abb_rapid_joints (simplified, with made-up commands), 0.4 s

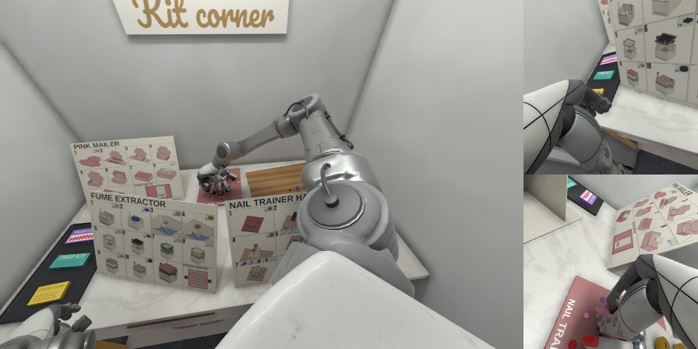R joints 64 75 -96 82 -54 19 141, 645 -378 66, 0 0 -100, 84 54 0, 12, tips 15 31 134, 16 70 135, 7 48 77, -11 43 71. L joints 13 9 -34 138 -9 -114 34, 469 134 133, 0 0 -100, -100 0 0, 104, tips 9 10 133, 25 -112 135, 6 -113 135, -11 -113 131. Torso joints 794. Base. Head -53 41. Camera 106 -69 660, 45 -60 -66, -80 -61 0
T_ROB_R: MoveAbsJ [63.6,74.9,-96.3,82.1,-54.0,19.1,140.6], v10, fine, tool0;
T_ROB_R: g_MoveTo 11.7;
T_ROB_R: Set_thumb [15.3,31.1,134.4];
T_ROB_R: Set_index [16.4,70.2,135.2];
T_ROB_R: Set_middle [7.1,47.8,76.9];
T_ROB_R: Set_ring [-10.6,43.2,70.5];
T_ROB_L: MoveAbsJ [13.0,8.9,-33.5,138.4,-8.8,-114.0,33.9], v10, fine, tool0;
T_ROB_L: g_MoveTo 103.7;
T_ROB_L: Set_thumb [8.8,9.9,133.1];
T_ROB_L: Set_index [24.9,-112.5,134.8];
T_ROB_L: Set_middle [6.5,-112.6,135.3];
T_ROB_L: Set_ring [-11.4,-113.3,131.3];
Set_torso [793.6];
Set_base [0.0,0.0,0.0];
Set_head [-52.7,41.3];

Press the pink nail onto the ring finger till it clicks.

T_ROB_R: MoveAbsJ [63.6,75.2,-95.7,81.6,-53.3,20.2,139.7], v20, fine, tool0;
T_ROB_R: g_MoveTo 8.3;
T_ROB_R: Set_thumb [15.7,34.1,134.2];
T_ROB_R: Set_index [16.4,69.1,135.2];
T_ROB_R: Set_middle [7.1,47.3,80.1];
T_ROB_R: Set_ring [-10.6,43.2,71.9];
Set_head [-52.5,41.3];
